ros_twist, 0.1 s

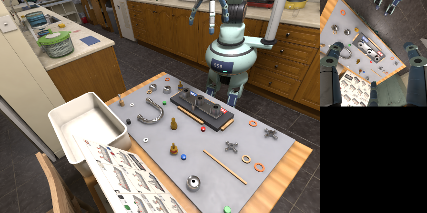R 428 42 1237, 0 0 -100, 0 100 0, 142, tips 0 -82 147, 71 41 147, -71 41 147. Base. Camera 1124 341 1472, -56 -50 -66, -59 80 -12

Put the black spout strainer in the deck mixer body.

twist: {linear: {x: 0.000, y: 0.000, z: 0.000}, angular: {x: 0.00, y: 0.00, z: 0.00}}
gripper: {position: 0.142}
thumb: {thumb_x: 0.000, thumb_y: 0.030, thumb_z: 0.000}
index: {index_x: -0.030, index_y: -0.020, index_z: 0.000}
middle: {middle_x: 0.030, middle_y: -0.020, middle_z: 0.000}
cmd_vel: {linear: {x: 0.000, y: 0.000}, angular: {z: 0.00}}
